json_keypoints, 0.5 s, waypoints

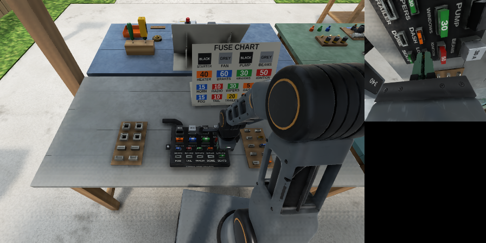R 372 62 65, 1 0 -100, 99 14 1, 4. Base. Head 8 54. Camera 13 177 703, 58 8 -81, 14 -99 0
{"arm": {"points": [371.4, 62.6, 184.5, 360.6, 60.7, 64.4, 384.1, 64.0, 64.6]}, "base": [0.0, 0.0, 0.000], "head": [0.139, 0.939]}

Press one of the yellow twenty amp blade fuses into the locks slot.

{"arm": {"points": [370.0, 62.6, 157.8, 361.3, 60.9, 37.8, 381.1, 63.7, 37.9]}, "base": [0.1, 0.0, 0.000], "head": [0.137, 0.939]}
